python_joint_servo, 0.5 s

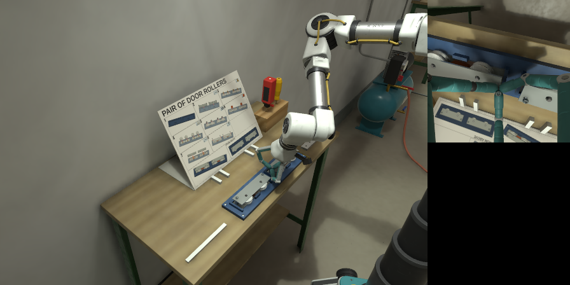R joints 83 31 -124 119 53 -83 58, 482 -161 21, 21 -34 -92, 76 65 -6, 4, tips 0 -8 167, 7 4 167, -8 5 167. Torso joints 482. Base. Camera 490 732 801, 18 -78 -60, -98 -21 -1
arm.servo_j([1.448, 0.548, -2.162, 2.078, 0.933, -1.450, 1.014])
arm.gripper.move(0.004)
arm.move_thumb(0.000, -0.008, 0.167)
arm.move_index(0.007, 0.004, 0.167)
arm.move_middle(-0.008, 0.005, 0.167)
torso.move(0.482)
base.move(0.000, 0.000, 0.000)

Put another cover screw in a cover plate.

arm.servo_j([1.440, 0.647, -2.074, 2.066, 1.035, -1.335, 1.083])
arm.gripper.move(0.001)
arm.move_thumb(0.000, -0.007, 0.167)
arm.move_index(0.005, 0.004, 0.166)
arm.move_middle(-0.007, 0.005, 0.167)
